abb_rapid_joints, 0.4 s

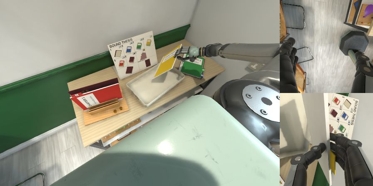R joints 89 92 -125 74 3 48 71, 519 -608 1029, 73 49 -48, 39 28 88, 1, tips 0 -9 143, 23 10 147, 0 9 148, -23 9 147. L joints 138 11 120 106 39 35 -121, 389 582 1130, 0 0 -100, 0 -100 0, 126, tips 0 76 145, 23 -74 147, 0 -74 147, -23 -74 147. Torso joints 840. Base. Head -32 58. Camera 113 -32 1551, 45 -28 -85, -52 -85 0
T_ROB_R: MoveAbsJ [88.5,92.4,-125.2,73.8,3.3,47.7,71.0], vmax, fine, tool0;
T_ROB_R: g_MoveTo 0.6;
T_ROB_R: Set_thumb [0.0,-9.0,143.3];
T_ROB_R: Set_index [23.0,9.8,147.3];
T_ROB_R: Set_middle [0.0,9.3,147.6];
T_ROB_R: Set_ring [-23.0,9.2,147.3];
T_ROB_L: MoveAbsJ [137.7,11.2,119.9,106.1,38.6,34.7,-120.9], vmax, fine, tool0;
T_ROB_L: g_MoveTo 126.1;
T_ROB_L: Set_thumb [0.0,75.7,144.9];
T_ROB_L: Set_index [23.0,-74.1,146.5];
T_ROB_L: Set_middle [0.0,-74.1,146.5];
T_ROB_L: Set_ring [-23.0,-74.1,146.5];
Set_torso [839.7];
Set_base [0.0,0.0,0.0];
Set_head [-31.6,58.3];

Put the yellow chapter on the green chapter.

T_ROB_R: MoveAbsJ [88.3,92.2,-125.9,73.4,5.6,48.3,72.6], vmax, fine, tool0;
T_ROB_R: g_MoveTo 0.0;
T_ROB_R: Set_thumb [0.0,12.1,132.3];
T_ROB_R: Set_index [23.0,-7.6,139.0];
T_ROB_R: Set_middle [0.0,-9.2,138.1];
T_ROB_R: Set_ring [-23.0,-7.6,138.7];
T_ROB_L: MoveAbsJ [137.7,11.1,119.9,106.2,38.6,34.6,-120.9], vmax, fine, tool0;
Set_base [-1.1,-71.5,0.0];
Set_head [-31.4,58.3];
